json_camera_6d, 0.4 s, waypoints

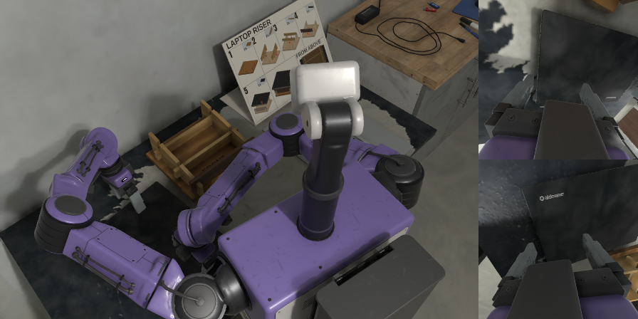R -122 247 1142, -15 49 86, -72 -65 25, 94. L -313 116 1263, 23 74 64, 70 33 -63, 94. Base. Camera 1113, -4 -63 -77
{"right": {"position": [-0.122, 0.247, 1.142], "rotation": [-0.680, 0.583, -0.444, -0.718, -0.651, 0.246], "gripper": 0.094}, "left": {"position": [-0.313, 0.116, 1.263], "rotation": [0.678, -0.589, 0.439, 0.700, 0.334, -0.631], "gripper": 0.094}, "base": [0.000, 0.000, 0.000]}

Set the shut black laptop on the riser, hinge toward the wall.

{"right": {"position": [-0.122, 0.253, 1.152], "rotation": [-0.681, 0.581, -0.446, -0.718, -0.651, 0.246], "gripper": 0.094}, "left": {"position": [-0.311, 0.124, 1.271], "rotation": [0.678, -0.589, 0.439, 0.700, 0.334, -0.631], "gripper": 0.094}, "base": [0.000, 0.000, 0.000]}
